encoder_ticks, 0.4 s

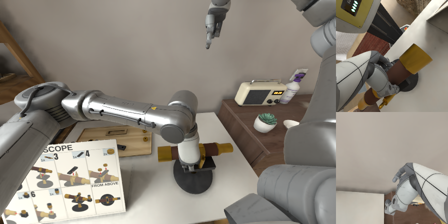R joints 114 82 -76 83 -101 103 -121, 603 -399 502, 0 0 -100, 77 -64 0, 39, tips 13 13 128, 16 89 129, 7 47 80, -11 44 72. L joints 95 13 -70 123 98 -76 -74, 336 -189 177, 38 -35 -85, 85 -22 47, 40, tips 13 -19 134, 25 -74 134, 6 -76 134, -11 -46 60. Torso joints 634. Base. Head -21 39. Camera 135 -34 584, 72 -28 -63, -36 -93 0
3344,2975,1189,2995,902,3218,672,39,13,13,128,16,89,129,7,47,80,-11,44,72,3126,2198,1250,3450,3160,1185,1205,40,13,-19,134,25,-74,134,6,-76,134,-11,-46,60,634,0,0,2048,1810,2491

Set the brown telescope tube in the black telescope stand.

3345,2976,1189,2996,903,3219,673,39,13,13,128,16,88,130,7,47,81,-11,44,72,3137,2202,1265,3451,3177,1177,1206,25,20,-70,113,23,-53,128,6,-55,126,-11,-46,60,634,0,0,2048,1810,2491
